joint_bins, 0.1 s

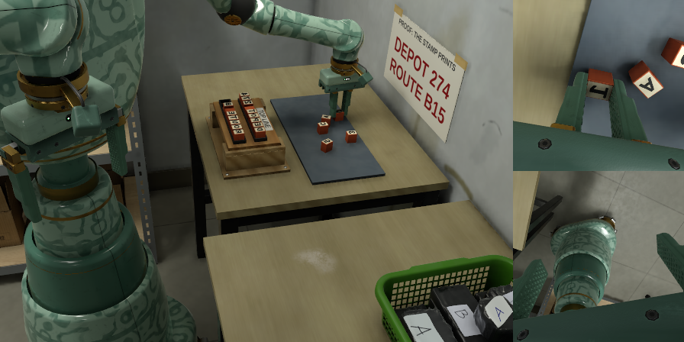R joints 102 46 -99 115 -118 103 -144, 411 -192 354, 0 0 -100, 0 -100 0, 110. L joints 2 41 29 52 64 -91 -49, 244 666 28, 0 1 -100, -51 -86 -1, 23. Torso joints 430. Base. Camera 906 -446 760, -52 61 -59, 75 66 2

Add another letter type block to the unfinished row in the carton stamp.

128 128 128 128 128 128 128 255 119 128 134 146 136 114 140 0 128 128 128 128
